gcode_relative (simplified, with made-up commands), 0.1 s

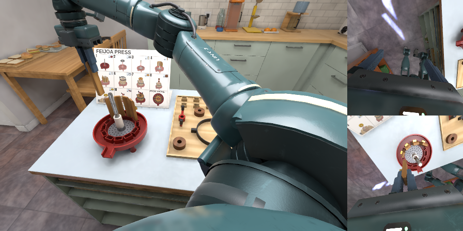R 589 -247 313, -1 0 -100, -93 -37 1, 11. L 413 225 341, 0 0 -100, 0 -100 0, 110. Base. Head -50 41. Camera 84 -64 511, 49 -58 -66, -76 -65 0

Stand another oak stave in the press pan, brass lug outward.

T1 G91 G1 X2.6 Y4.5 Z-17.4 A0.4 B0.0 C-1.0 S6.3
